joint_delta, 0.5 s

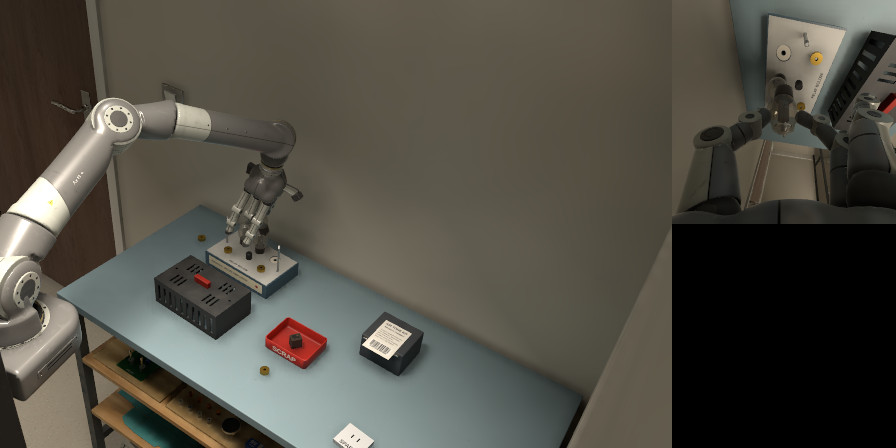R joints -4 62 -52 66 34 91 112, 740 -202 199, 13 21 -97, -98 16 -10, 32, tips 0 -30 175, 30 101 174, 0 26 177, -30 94 176. Torso joints 874. Base. Camera -629 -861 1272, 77 25 -58, 37 -93 9

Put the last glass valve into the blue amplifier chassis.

R686643534253527710478485t500528489i500505497m500460481r500500501 T499 B500500500
